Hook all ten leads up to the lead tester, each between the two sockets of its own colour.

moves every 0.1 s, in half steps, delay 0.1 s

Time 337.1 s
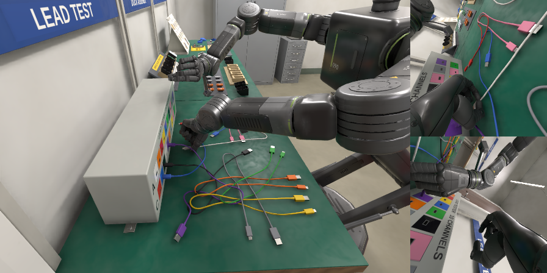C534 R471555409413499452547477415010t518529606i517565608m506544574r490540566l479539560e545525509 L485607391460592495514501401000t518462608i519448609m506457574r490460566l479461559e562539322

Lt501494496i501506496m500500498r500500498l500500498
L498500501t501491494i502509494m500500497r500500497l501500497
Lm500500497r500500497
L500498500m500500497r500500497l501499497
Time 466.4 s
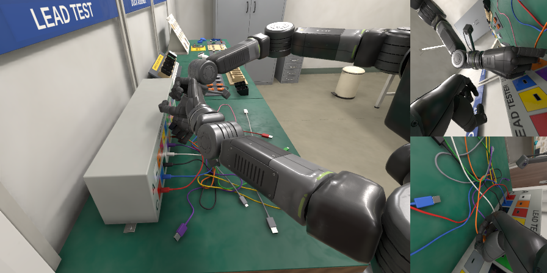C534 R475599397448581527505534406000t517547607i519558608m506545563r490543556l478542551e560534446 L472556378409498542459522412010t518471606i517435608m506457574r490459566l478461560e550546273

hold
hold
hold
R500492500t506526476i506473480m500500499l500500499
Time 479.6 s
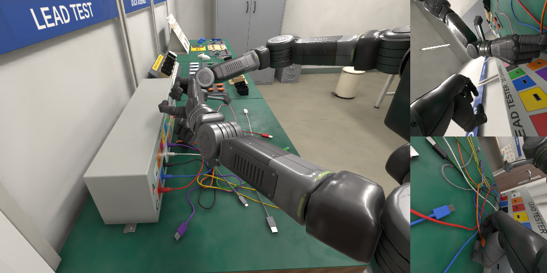C534 R481608399459591499503500400009t517529606i518561607m507545573r490541565l478539560e566546451 L472556378409498542459522412010t518471606i517435608m506457574r490459566l478461560e550546273

R503504495t501511496i501492497m500500497r500500497l501500497
Rt501515494i502488494m500500497
Rt499498502i499504502m499500502r500500502l500500501
Rt499493504i498509505r500500502l500500502
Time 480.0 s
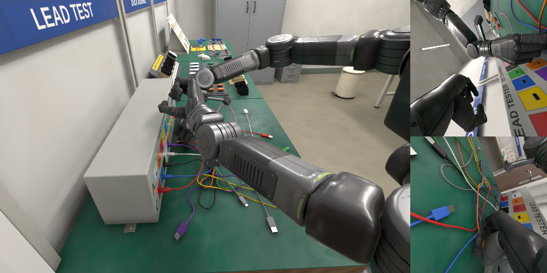C534 R480609398460591499504500400000t518539602i519554603m507544571r490541563l479539557e565545450 L472556378409498542459523412010t518471606i517435608m506457574r490459566l478461560e550546273

Rt500491505i498511506m500500502r500500502
Rt500494503i498509505m500500501r500500501
Rt500495503i498508504
Rt500496502
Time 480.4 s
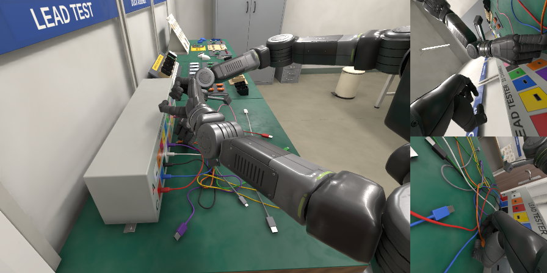C534 R481608398459591499504500400006t517532606i518561607m506544574r490540565l479539559e566545450 L472556378409498542459523412010t518471606i517435608m506457574r490459566l478461560e550546273

hold
R502502499i499505503
R501490498
R501480498500504500500i499504503
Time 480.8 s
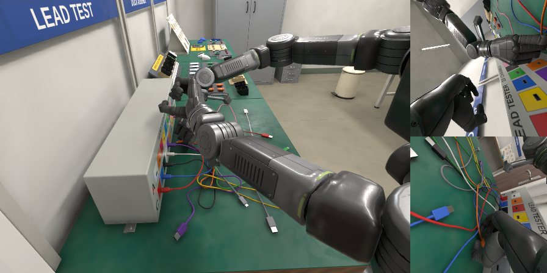C534 R481608398460591499504500400009t517530607i518564608m506544575r490540566l479539559e566545450 L472556378409498542459522412010t518471606i517435608m506457574r490459566l478461560e550546273

R503476495501510502500t500501500
R503478497501514502500t500503499i500496499
R503482497500516500500i501495498
R501484498500516500500i501496498
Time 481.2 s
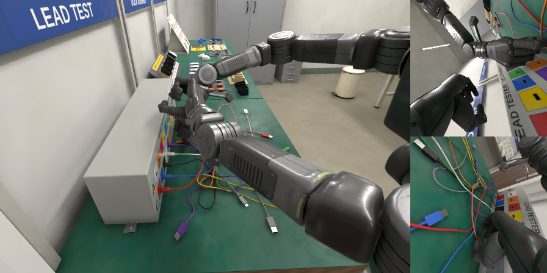C534 R481604398459591502497500400009t517531607i517565610m506544575r490540566l479539559e567542452 L472556378409498542459522412010t518471606i517435608m506457574r490459566l478461560e550546273

R501486498500516500500
R501488498500518500500i500499499
R503488497500518500500
R503486495500516500500
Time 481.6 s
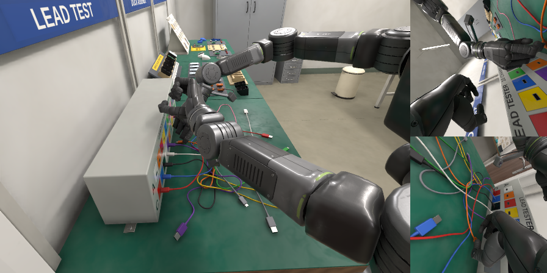C534 R481602398460591506485500401006t517532607i518563608m506544575r490540566l479539559e568540453 L472556378409498542459522412010t518471606i517435608m506457574r490459566l478461560e550546273

R503486495501516502500e501478502
R503486495500516500500
R503488497500516500500
R501490498500512500500
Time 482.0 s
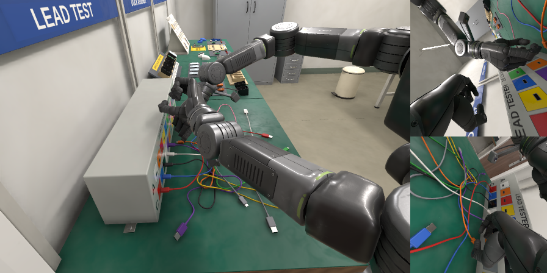C534 R481600398461591510474500403006t517532607i518563608m506544575r490540566l479539559e568536454 L472556378409498542459522412010t518471606i517435608m506457574r490459566l478461560e550546273

R501494498500508500500
R501494498
hold
hold
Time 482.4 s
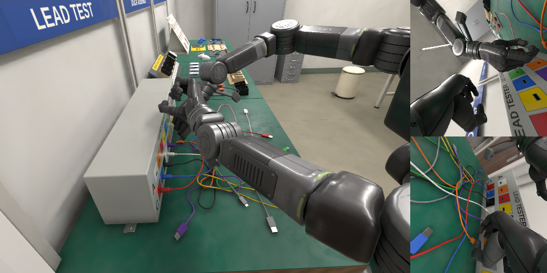C534 R481599397462591512469500405006t517532607i518563608m506544575r490540566l479539559e568534454 L472556378409498542459522412010t518471606i517435608m506457574r490459566l478461560e550546273

R502500499501498502500
R498506501502494506500
R496514501503488511500
R494516500504486513500
R494518500504488513500
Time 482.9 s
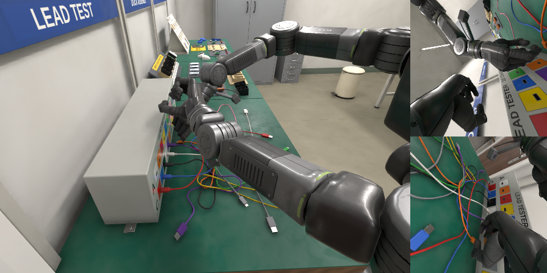C534 R480601398458590512473500404006t517532607i518563608m506544575r490540566l479539559e569536454 L472556378409498542459522412010t518471606i517435608m506457574r490459566l478461560e550546273

R496516499503492510500
R499518498
R502518499501498502500
R502518499
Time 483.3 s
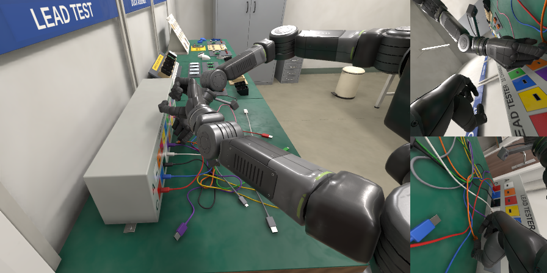C534 R478605398451587510479500402006t517532607i518563608m506544575r490540566l479539559e569539454 L472556378409498542459522412010t518471606i517435608m506457574r490459566l478461560e550546273

hold
Ri500499500
R503500497
Ri500498499
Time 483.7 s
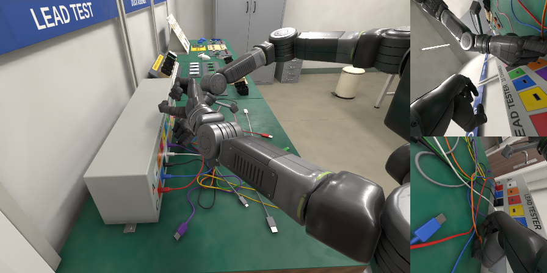C534 R478607398451587510479500402006t517532607i518563608m506544575r490540566l479539559e569541454 L472556378409498542459522412010t518471606i517435608m506457574r490459566l478461560e550546273

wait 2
Rt500505500i500495500
R500498500
Ri500495500
R499496498t500500499i500497500
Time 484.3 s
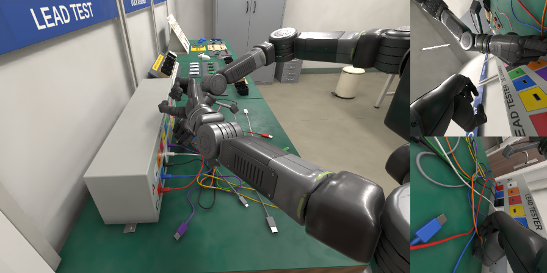C534 R479607398451587510479500402001t517535607i518559608m506544574r490540566l479539559e569541454 L472556378409498542459522412010t518471606i517435608m506457574r490459566l478461560e550546273

Rt501500498i501497498m500500499
Rt501504496i501494496m500500497r500500497l500501498
Rt501508496i502492496l501500497
Rm500500497r500500497l501500497
